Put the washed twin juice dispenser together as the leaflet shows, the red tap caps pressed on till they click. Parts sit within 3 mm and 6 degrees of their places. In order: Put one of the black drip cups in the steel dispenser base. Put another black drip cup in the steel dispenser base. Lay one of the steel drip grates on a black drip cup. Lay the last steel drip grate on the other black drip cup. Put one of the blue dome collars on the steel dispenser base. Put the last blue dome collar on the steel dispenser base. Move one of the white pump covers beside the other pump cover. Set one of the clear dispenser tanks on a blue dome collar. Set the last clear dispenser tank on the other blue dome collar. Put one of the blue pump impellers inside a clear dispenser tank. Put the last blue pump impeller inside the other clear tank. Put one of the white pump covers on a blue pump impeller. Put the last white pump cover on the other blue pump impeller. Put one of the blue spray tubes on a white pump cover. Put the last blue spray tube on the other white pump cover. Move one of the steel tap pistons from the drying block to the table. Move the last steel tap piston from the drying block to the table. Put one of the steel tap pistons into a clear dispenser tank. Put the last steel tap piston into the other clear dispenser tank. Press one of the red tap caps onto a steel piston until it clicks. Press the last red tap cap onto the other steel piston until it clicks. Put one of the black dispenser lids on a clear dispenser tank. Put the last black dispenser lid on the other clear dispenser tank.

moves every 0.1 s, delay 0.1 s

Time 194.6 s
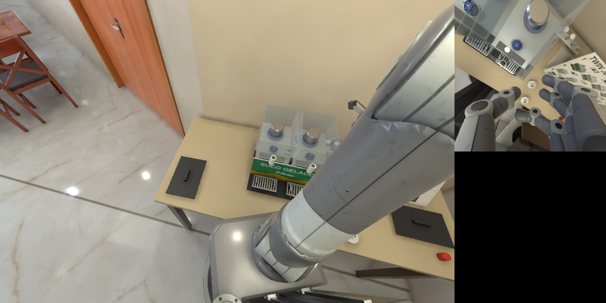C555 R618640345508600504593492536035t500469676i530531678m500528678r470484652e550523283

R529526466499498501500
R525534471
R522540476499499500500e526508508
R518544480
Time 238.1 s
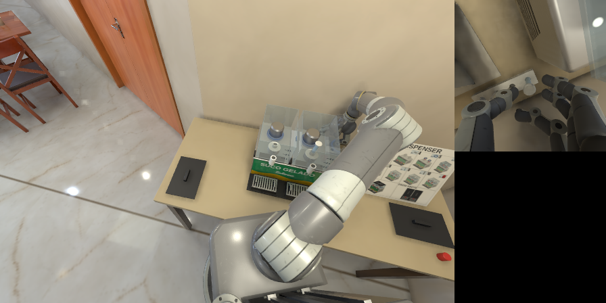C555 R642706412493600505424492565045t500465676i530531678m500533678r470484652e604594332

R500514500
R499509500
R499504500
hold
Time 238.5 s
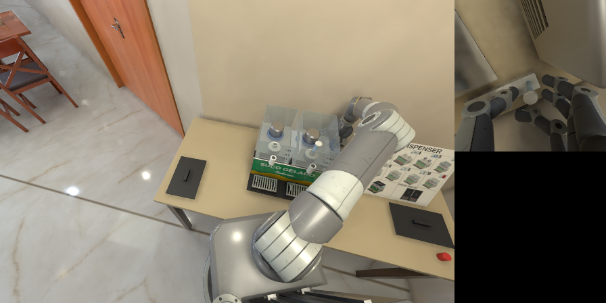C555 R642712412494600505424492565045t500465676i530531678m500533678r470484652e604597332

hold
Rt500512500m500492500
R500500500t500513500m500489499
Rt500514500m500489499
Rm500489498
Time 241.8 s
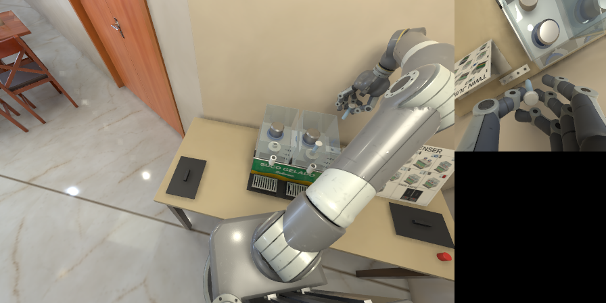C555 R635638407495600507436491576011t500482676i530531678m500515677r470484652e588553316

R473459482499516501500
R468464480499519500500
R464468477499522500500e470468473
R461474477500525501500
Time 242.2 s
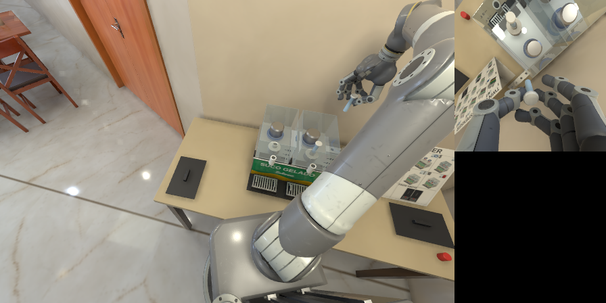C555 R622620398497600508459492591011t500482676i530531678m500515677r470484652e575538305

R459480477500527501500
R458487478499528501500
R456493480499529501500
R458499483499529500500
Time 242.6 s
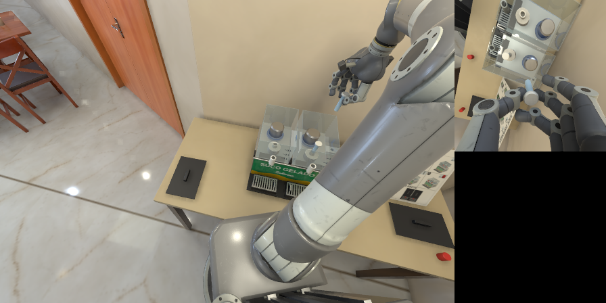C555 R604612388500600509500491600011t500482676i530531678m500515677r470484652e558527293

R459503485499529500500
R459508487500528501500
R460512489500528501500
R461515491500529500500
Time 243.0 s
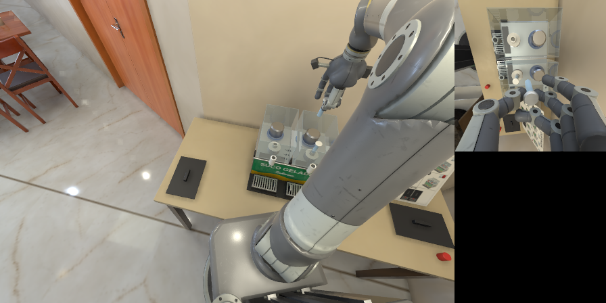C555 R585615382504600508543491590011t500482676i530531678m500515677r470484652e546523286

R461519494500529500500
R461524496500528501500
R463528499500528501500
R466533501500527501500
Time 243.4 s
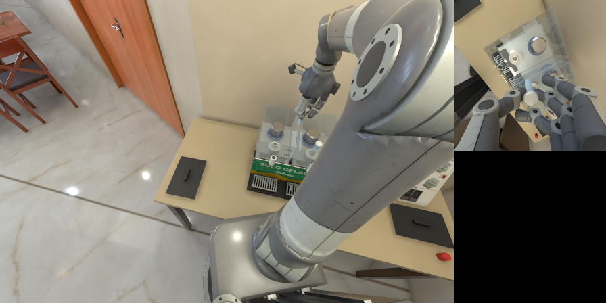C555 R568624379507600506578491563011t500482676i530531678m500515677r470484652e542523285

R470536502500524500500
R480531501500516500500
R490523501500508500500
R497512500
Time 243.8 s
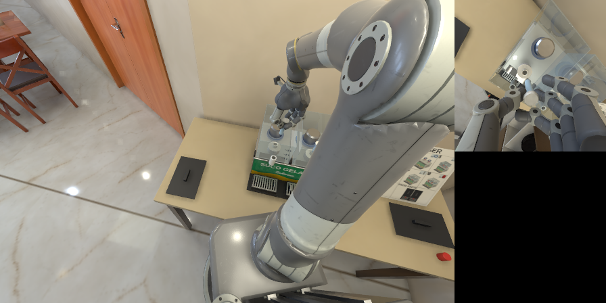C555 R557639379508600503593491537011t500482676i530531678m500515677r470484652e543524291

hold
hold
hold
R500507500
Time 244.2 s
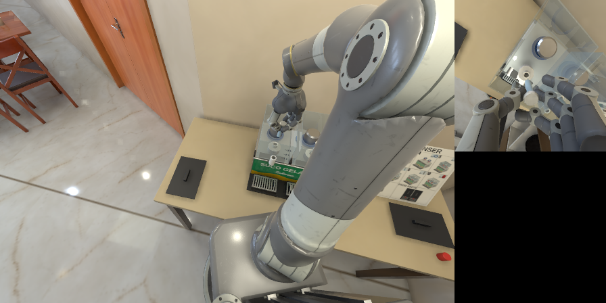C555 R556641379508600503593491535011t500482676i530531678m500515677r470484652e543524291

R499515500501500499500
R499520500
R498522499501500499500
R499520500e508504508
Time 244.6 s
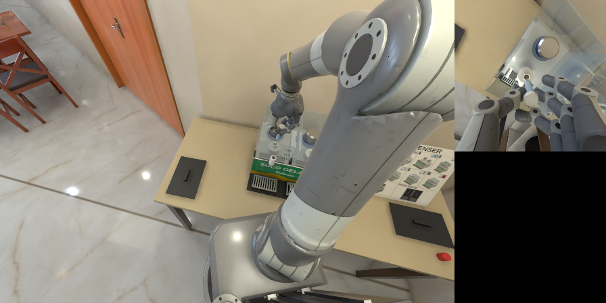C555 R556648379509599504593490535011t500482676i530531678m500515677r470484652e545525295

R500515500
R501508499
R500502500
R499500500
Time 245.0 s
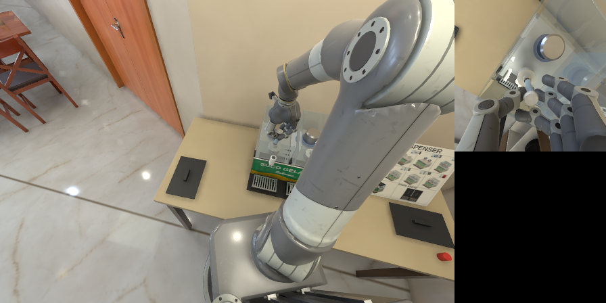C555 R556653379510599504593489535011t500482676i530531678m500515677r470484652e547526296

hold
hold
R500502500500501500500
R499505500500502500500
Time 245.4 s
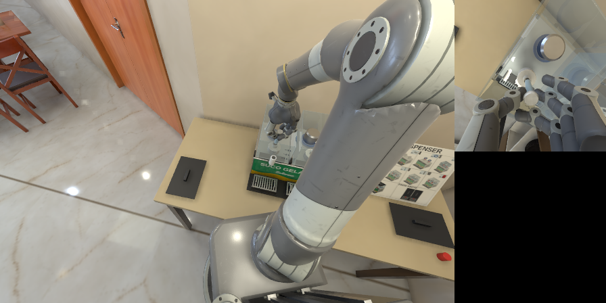C555 R556653379510599504593489535011t500482676i530531678m500515677r470484652e547526297

R499508500
R500510500
R501511500
R500509500
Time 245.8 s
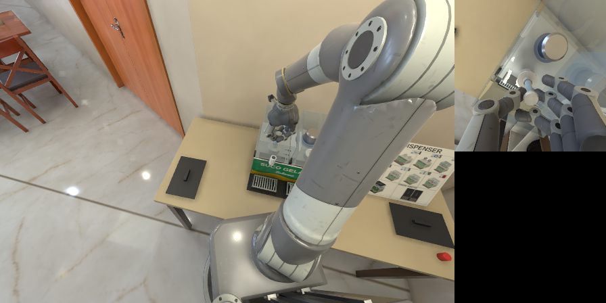C555 R555658379510599504594489534011t500482676i530531678m500515677r470484652e548527299

R500505500
R500502500
hold
hold
Rt500488500m500507499
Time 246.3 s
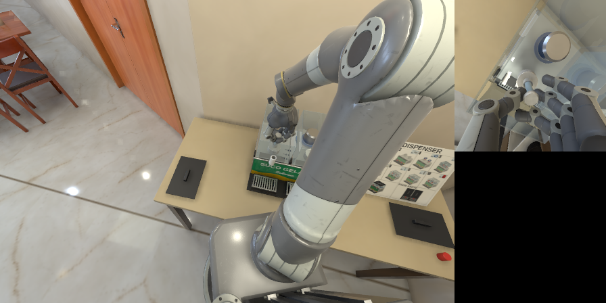C555 R555659379510599504594489534011t500482676i530531678m500515677r470484652e548528300

Rt500489499m500506499
Rt500491498m500506499
Rt500487499m500509500
Rt500491501m500511502
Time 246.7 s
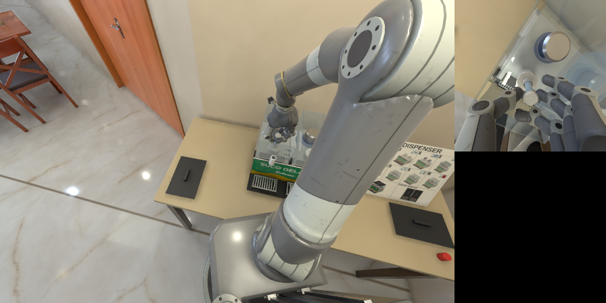C555 R555659379510599504594489534026t500472674i530531678m500521676r470484652e548528300

Rt500494501m500510502
Rt500499501
hold
hold
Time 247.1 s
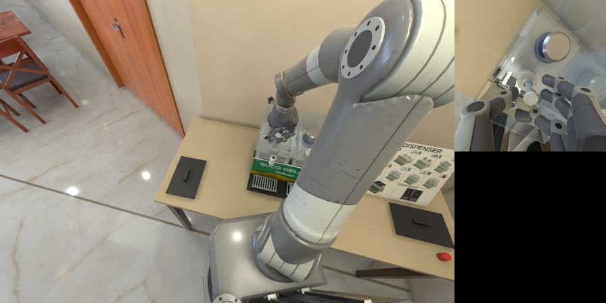C555 R555659379510599504594489534044t500465675i530531678m500532677r470484652e548528300

hold
R500490500
R502479500
R507469501
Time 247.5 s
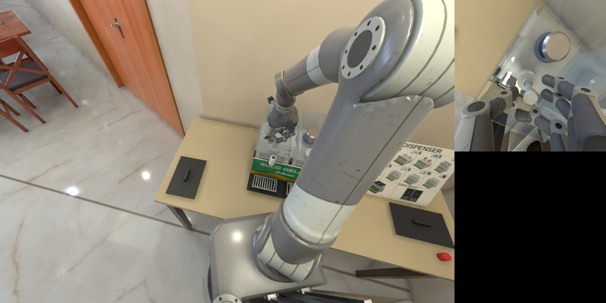C555 R555656379510599504594489534044t500465676i530531678m500532677r470484652e547526297

R515464503
R528467506
R539475508500499500500
R547482510
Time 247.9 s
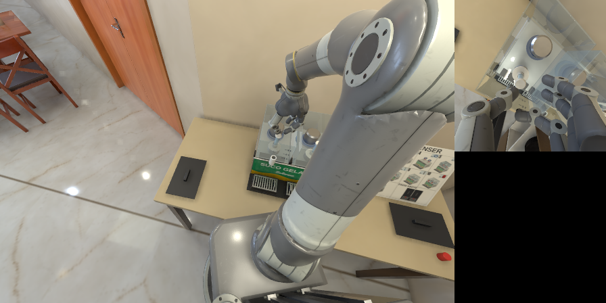C555 R565642381510599505593489534044t500465676i530531678m500532677r470484652e547525293

R549486510500499501500
R548490510
R549493510
R549496510501499500500
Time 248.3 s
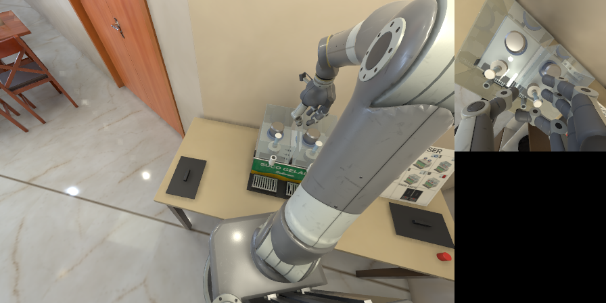C555 R586636386509600505593490535044t500465676i530531678m500532677r470484652e554528297

R549498510e525510511
R549499510
R550500510
R549502510501499500500
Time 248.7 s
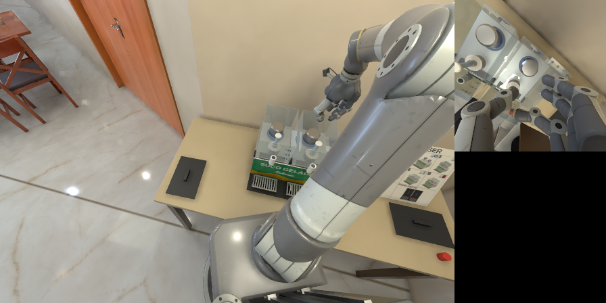C555 R609635390508600505593491536044t500465676i530531678m500532677r470484652e566533303

R549503510
R549505509501499500500
R549507510
R549509510e530526514
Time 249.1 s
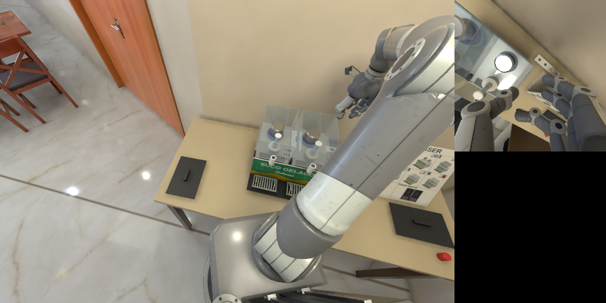C555 R631637395507600506592491537044t500465676i530531678m500532677r470484652e578542311

R548511510501499500500
R548515509
R545518509
R541523508
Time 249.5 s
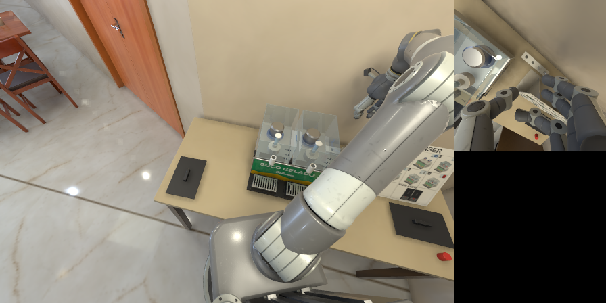C555 R652642399506600506592492538044t500465676i530531678m500532677r470484652e591557318

R535527507501499500500
R522526505
R510520502
R502510501
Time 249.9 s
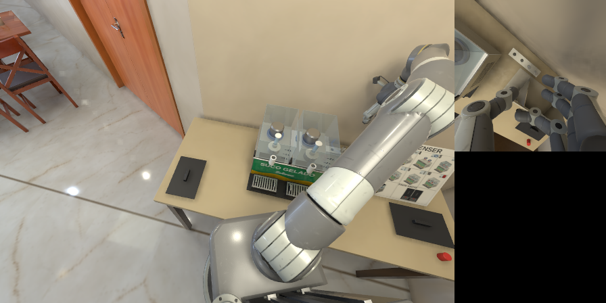C555 R665654402505600507592493539044t500465676i530531678m500532677r470484652e598570323

hold
hold
hold
Rt500508501m500492501
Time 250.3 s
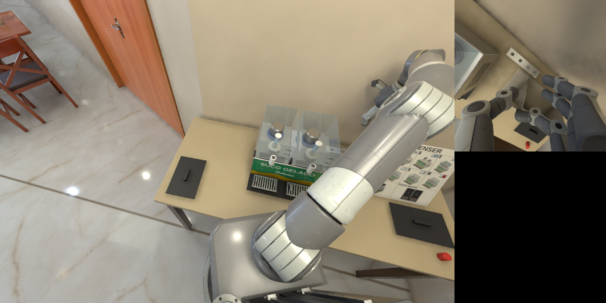C555 R665655402506600507592492539044t500465676i530531678m500532677r470484652e598569323

hold
Rt500507500
hold
hold
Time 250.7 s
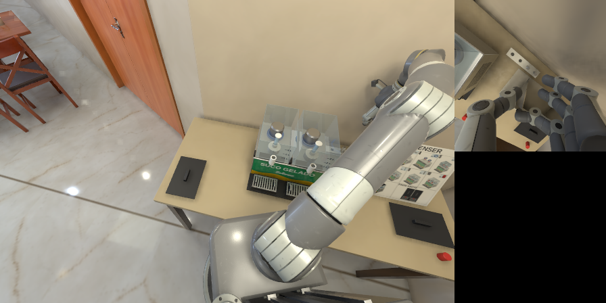C555 R665655402506600507592492539028t500473676i530531678m500525678r470484652e598569323

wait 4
R501503504
R503507508
R503511509
R502512507
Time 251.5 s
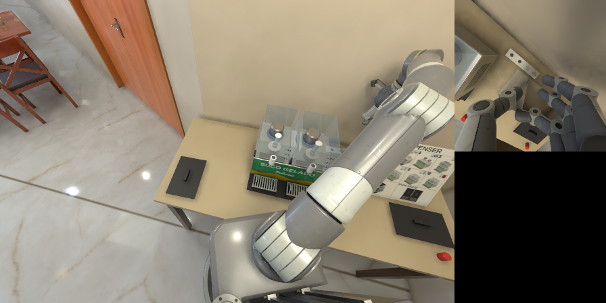C555 R666657404506600507592492539028t500473676i530531678m500525678r470484652e599574326

R501515503
R500517501
R500519500
R500519500
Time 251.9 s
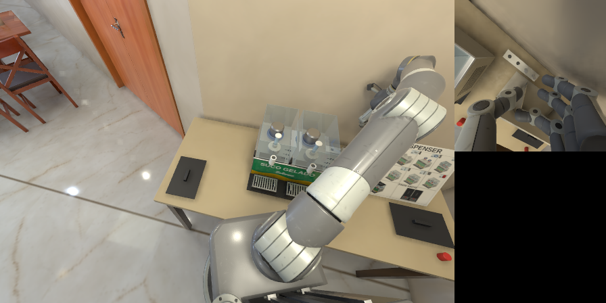C555 R667664406506600507592492539028t500473676i530531678m500525678r470484652e600577327

R500519500
R500519500
R500519500
R499519500
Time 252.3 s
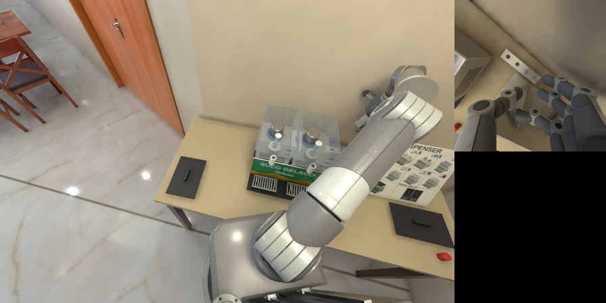C555 R667673406506600507592492539028t500473676i530531678m500525678r470484652e601580328

R500519500
R500519500e505508499
R500520500
R500519499
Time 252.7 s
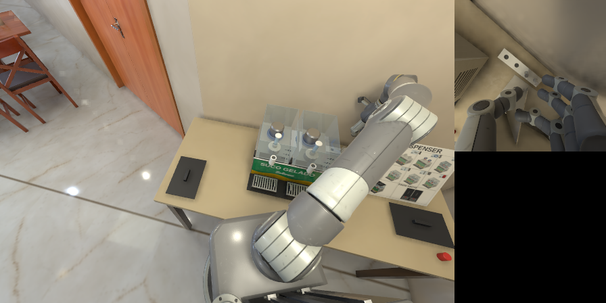C555 R667682406506600507592492539028t500473676i530531678m500525678r470484652e603584328

R499519500
R500519500
R500519500
R500519500
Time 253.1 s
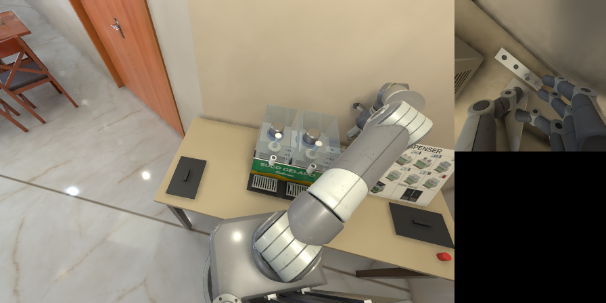C555 R667691406506600507592492539028t500473676i530531678m500525678r470484652e604588329

R500519500
R500519500
R500519499
R500518500
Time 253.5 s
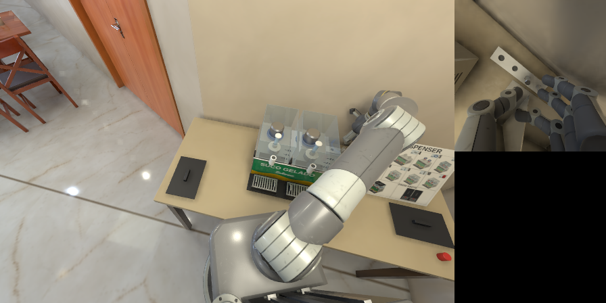C555 R667700406506600507592492539028t500473676i530531678m500525678r470484652e605593330

R500519500
R500519500
R500519500
R500517500
